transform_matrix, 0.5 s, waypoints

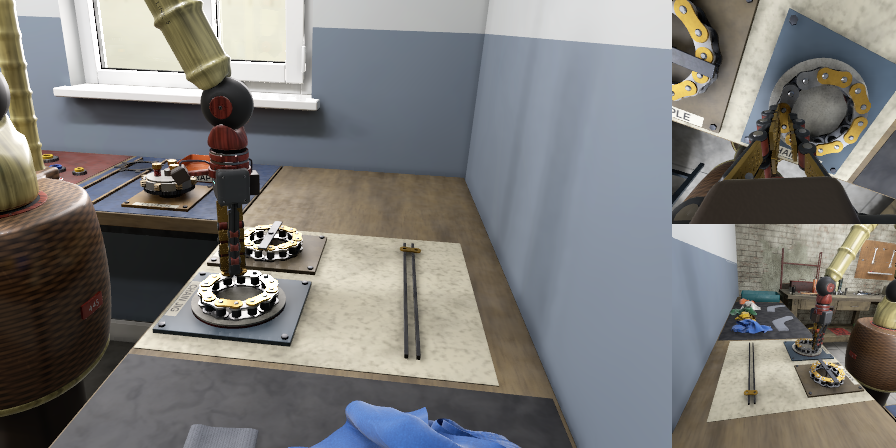R 461 42 861, 0 0 -100, 46 -89 0, 11. Base. Camera 749 -735 1261, -13 92 -37, 99 15 4
matrix: 0.886 0.463 -0.004 0.461 0.463 -0.886 -0.002 0.042 -0.005 0.000 -1.000 0.861; gripper: 0.011
base: 0.000 0.000 0.000

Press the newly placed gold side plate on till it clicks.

matrix: 0.886 0.463 -0.005 0.459 0.463 -0.887 -0.003 0.042 -0.006 0.001 -1.000 0.846
